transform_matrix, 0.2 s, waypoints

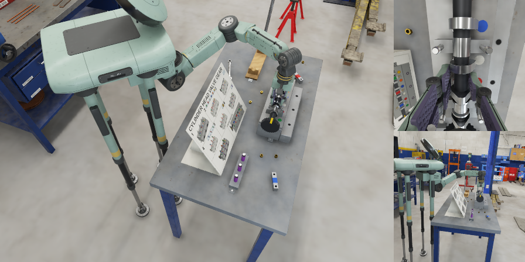R 643 -302 139, 0 0 -100, 71 -71 0, 28. Base. Camera -32 -994 1107, 22 56 -80, 92 -39 -3
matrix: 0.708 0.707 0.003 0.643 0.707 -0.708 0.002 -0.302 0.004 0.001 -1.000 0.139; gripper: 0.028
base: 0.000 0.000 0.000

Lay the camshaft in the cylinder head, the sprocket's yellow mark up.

matrix: 0.708 0.707 0.004 0.642 0.707 -0.708 0.002 -0.302 0.004 0.001 -1.000 0.140; gripper: 0.042
